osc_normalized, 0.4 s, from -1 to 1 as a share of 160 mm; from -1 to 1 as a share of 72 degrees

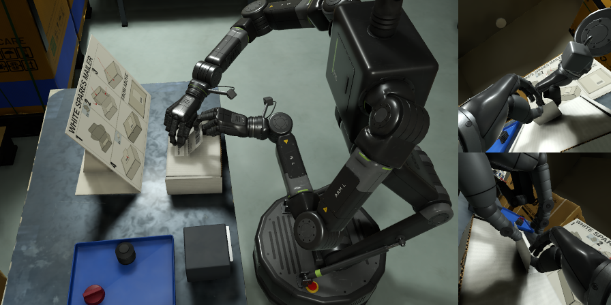R 515 -37 853, 30 42 -86, 50 70 52, 3, tips 20 38 124, 24 56 125, 6 57 126, -10 40 66, -22 39 60. L 446 -31 910, 78 -18 -60, -61 4 -79, 19, tips 16 -29 125, 23 -63 126, 6 -63 125, -10 -40 66, -22 -39 59. Base. Camera 467 879 1852, -7 -65 -76, -99 10 0

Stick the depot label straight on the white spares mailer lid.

[-0.006, -0.001, 0.004, 0.000, -0.002, 0.000, 0.42, -0.015, -0.003, 0.002, 0.000, 0.000, 0.000, 0.000, 0.000, 0.000, 0.000, 0.000, 0.000, 0.000, 0.000, 0.000, -0.019, 0.039, 0.017, -0.154, 0.007, 0.156, 0.71, -0.009, 0.031, 0.011, 0.000, 0.000, 0.000, 0.000, 0.000, 0.000, 0.000, 0.000, 0.000, 0.000, 0.000, 0.000, 0.000, 0.000, 0.000]
